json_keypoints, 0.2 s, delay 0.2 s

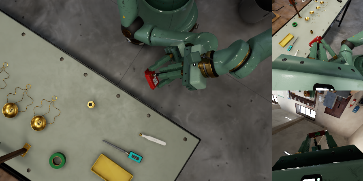R 508 -211 214, 38 -89 26, 87 24 -42, 49. L 508 -193 254, -8 -78 -63, -91 32 -28, 8. Camera 579 -298 942, -6 2 -100, 21 98 1
{"right": {"points": [463.3, -104.2, 183.0, 478.2, -219.2, 229.2, 538.5, -202.4, 199.8]}, "left": {"points": [518.1, -100.1, 329.1, 495.6, -188.8, 250.3, 520.6, -197.6, 258.0]}}

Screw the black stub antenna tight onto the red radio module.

{"right": {"points": [463.4, -104.3, 183.5, 482.3, -218.1, 227.7, 533.9, -204.0, 202.5]}, "left": {"points": [518.9, -100.2, 328.8, 506.5, -186.7, 246.0, 510.8, -199.3, 260.9]}}
